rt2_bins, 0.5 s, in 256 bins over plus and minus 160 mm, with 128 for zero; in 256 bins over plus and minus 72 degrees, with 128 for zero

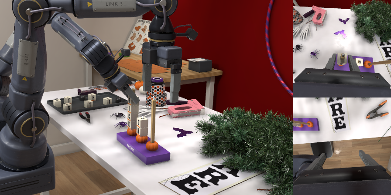R 321 -501 302, 0 0 -100, 0 -100 0, 110. L 466 -129 171, 64 -5 -77, -8 -100 0, 38. Base. Camera -254 -1316 571, 53 80 -27, 84 -54 3

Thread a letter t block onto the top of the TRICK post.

0 128 128 128 128 128 128 0 89 144 135 128 128 133 166 128 128 128
